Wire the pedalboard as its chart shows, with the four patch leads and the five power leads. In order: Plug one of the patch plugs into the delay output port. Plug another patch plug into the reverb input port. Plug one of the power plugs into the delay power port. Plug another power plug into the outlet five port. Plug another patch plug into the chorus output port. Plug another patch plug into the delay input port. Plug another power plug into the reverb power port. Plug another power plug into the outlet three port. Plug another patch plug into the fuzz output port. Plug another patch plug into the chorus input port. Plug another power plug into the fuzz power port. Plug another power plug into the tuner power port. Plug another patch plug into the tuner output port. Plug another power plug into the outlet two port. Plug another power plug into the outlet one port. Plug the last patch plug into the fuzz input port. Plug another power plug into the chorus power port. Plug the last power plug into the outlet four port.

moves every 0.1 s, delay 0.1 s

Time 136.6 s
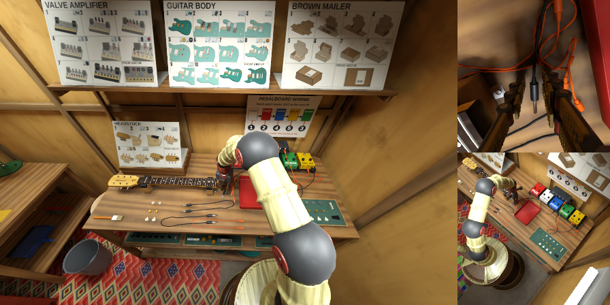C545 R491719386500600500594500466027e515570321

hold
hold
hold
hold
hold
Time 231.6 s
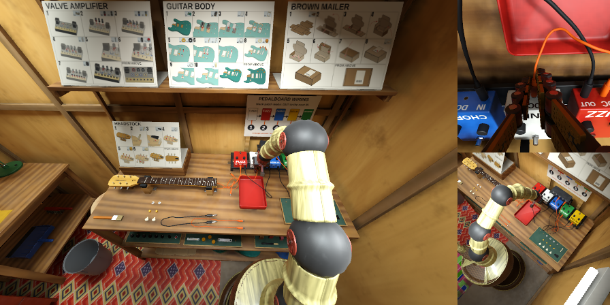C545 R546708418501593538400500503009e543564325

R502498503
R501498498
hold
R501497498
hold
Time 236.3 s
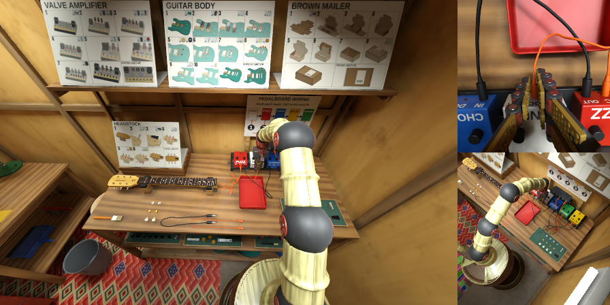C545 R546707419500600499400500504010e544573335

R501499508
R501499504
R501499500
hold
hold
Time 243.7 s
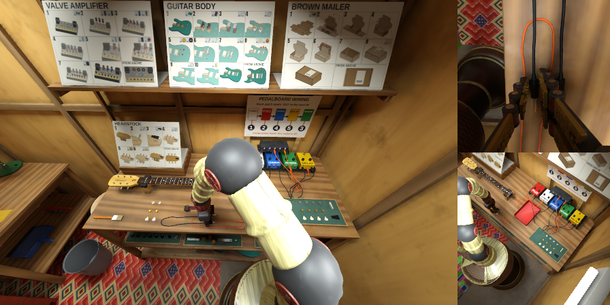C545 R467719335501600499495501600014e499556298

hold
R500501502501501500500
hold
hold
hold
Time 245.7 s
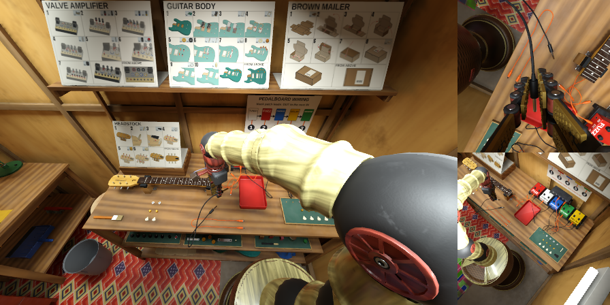C545 R485647342499600500448499586013e533530261

R531450526500479499500
R531450526500476499500
R532451526500474499500
R534454527500472499500
R540465530500471499500
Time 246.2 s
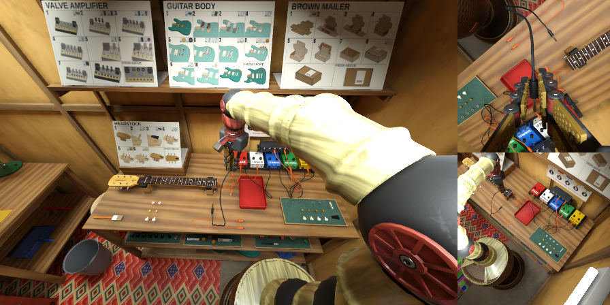C545 R502621356499600500417499556013e537529259

R545478532500472499500
R546503531500472499500
R543526526500472498500
R537543519501472498500
R531550513501473499500
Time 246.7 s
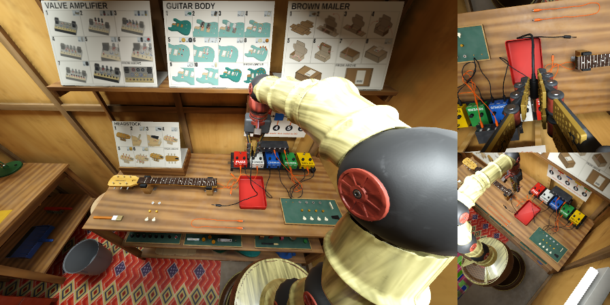C545 R524622372500600499400500506013e538530268

R527553510501478500500
R526555510501485500500
R527556509501494499500
R526555510501502499500
R526555510500507500500
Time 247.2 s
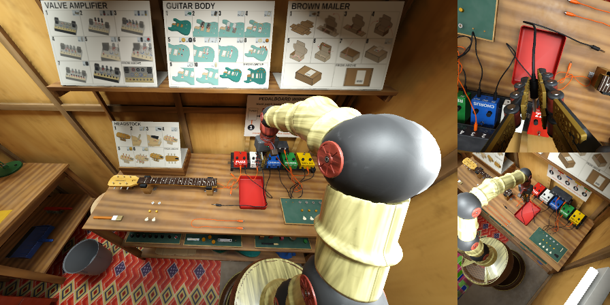C545 R538652378500600499402500479012e540535282

R526556509500509500500
R525556512501509500500
R523555514501509499500
R521553520501509499500
R517551526501508500500
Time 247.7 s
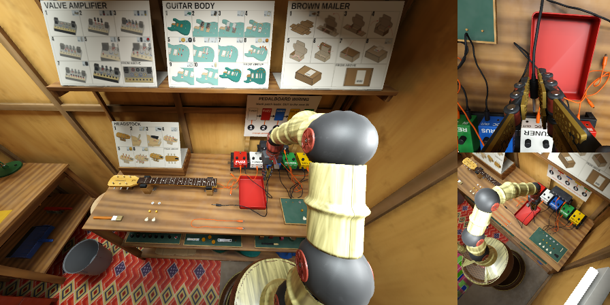C545 R551683385500600498400500495012e545545301

R511544532501507500500
R504534535501505500500
R499520530
R496510522502501500500
R496503515
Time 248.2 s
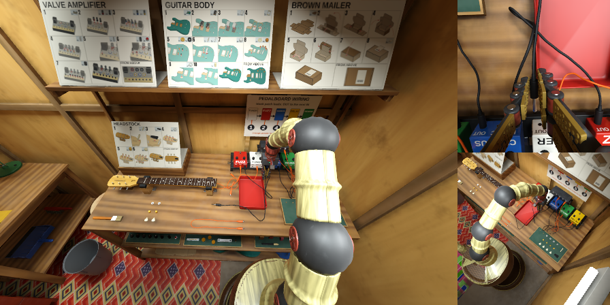C545 R555702400500600498400500504012e548561321

R497501509
R499501506
R499501504
Re499501512
Re499500510
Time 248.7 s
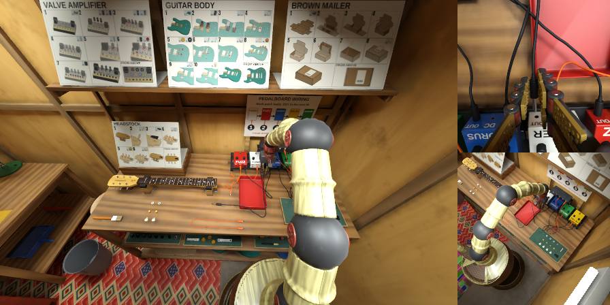C545 R553703405500600499400500505012e547564325

Re499501509
Re499502509
Re499502509
Re499502509
R500499499
R499499499
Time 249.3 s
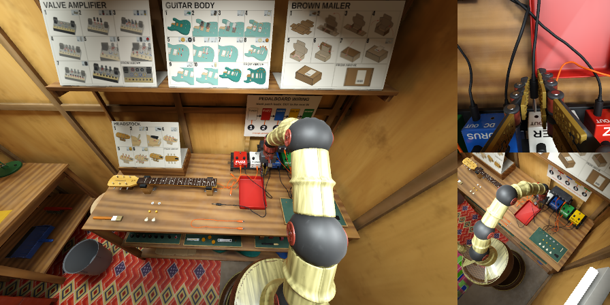C545 R553703405500600500400500505012e547564326

hold
hold
hold
R500503502
R500507506500499500500
R500506509
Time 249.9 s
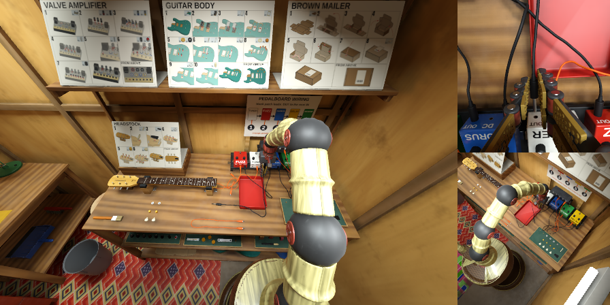C545 R553704406500600500400500505012e547565327

R500502509501499500500
R501499507
R501497505
R500498505
R500499505
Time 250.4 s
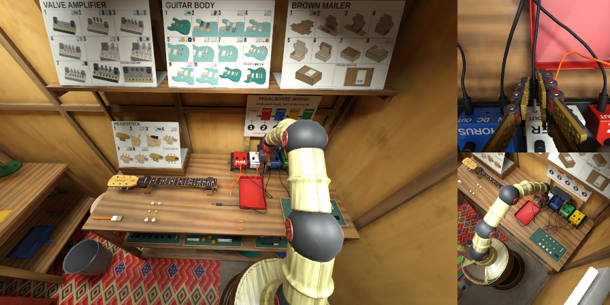C545 R553706411500600500400500503012e547568329

R500499504
hold
hold
hold
hold
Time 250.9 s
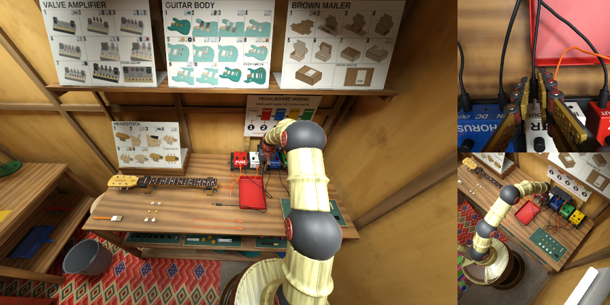C545 R553706412500600500400500503012e547569330

R501498504
R501498509
R501498511
R501498512
R501498512
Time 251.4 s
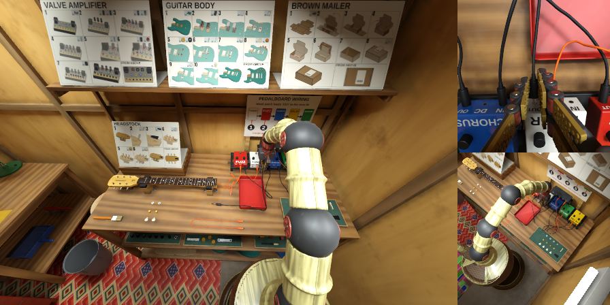C545 R554706415500600499400500503013e548571333

R501498514
R501498515
R501498513
R501498510
R501498509
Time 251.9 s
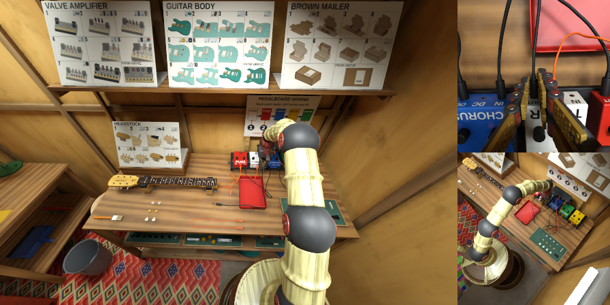C545 R554706420500600498400500503012e548575337

R501498504
R501498499
R501498498
R501497498
hold
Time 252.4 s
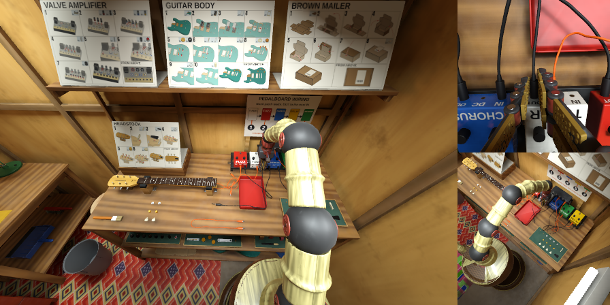C545 R554707418500600499400500503012e548573334

hold
R500497498501501499510
R500497498501501499508e500500507
Re501501507
hold
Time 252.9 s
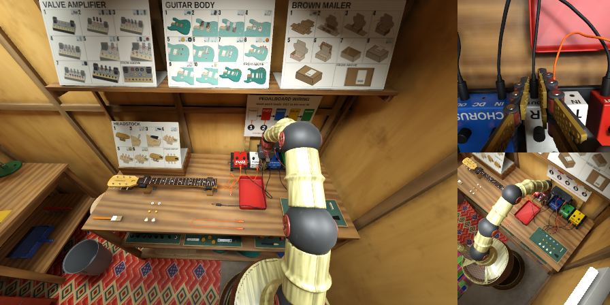C545 R554706417500600500400500504016e547572333

hold
hold
hold
hold
R500482497
R499465495500498500500
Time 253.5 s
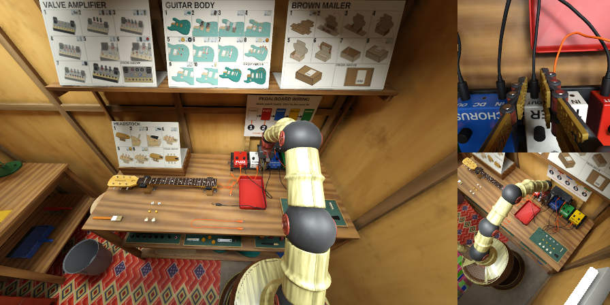C545 R554706418500600500400500504021e547572334

R489454492500492500500
R475456489500484500500
R457470492500476500500
R443488496499471500500
R436500499499469500500
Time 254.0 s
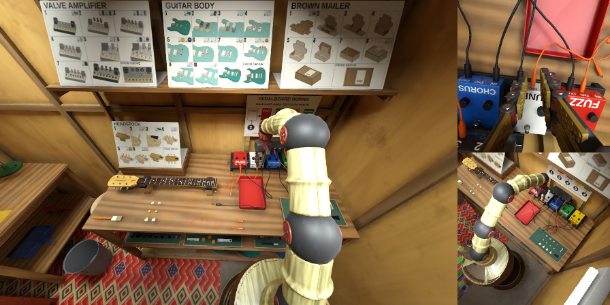C545 R543687415500600501402500481021e542560325

R437503500499469500500
R445503499500474501500
R455502498500481501500
R468502497500489501500
R479502499500495501500
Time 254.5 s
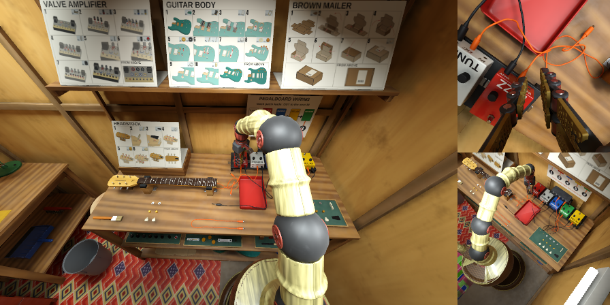C545 R513688415501600500423501436021e528563325

R488501500
R493500500
R497499499
hold
hold
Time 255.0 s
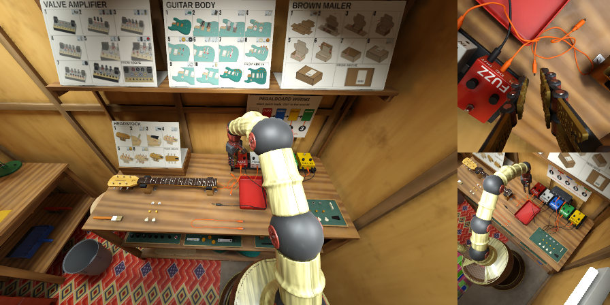C545 R505690415500600500426500433021e524564326

hold
hold
hold
R502498499
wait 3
R501516498500502500500
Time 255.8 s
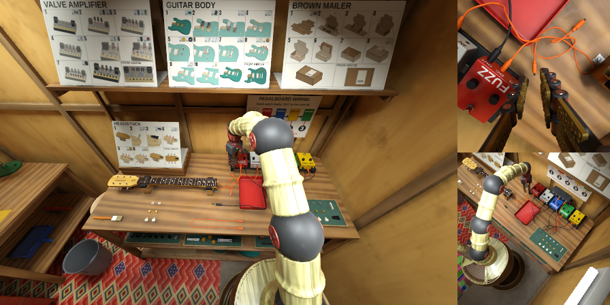C545 R505690415500600500426500433021e524564326

R501536498500504500500
R501550497500504500500
R501549499501503500500
R502540497
R501527498
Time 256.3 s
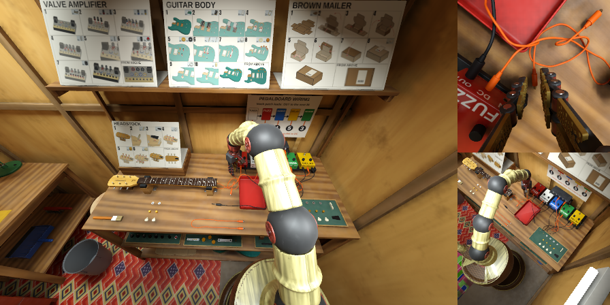C545 R505712414501600499422500437021e523574333

R501516499
R501510499
R501504499
hold
hold
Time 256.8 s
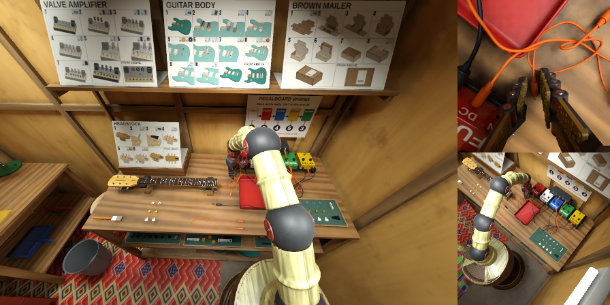C545 R505719414500600500422500437021e522579336

R501500499
R502500499
hold
hold
R501500498500500500479
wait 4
R502500499
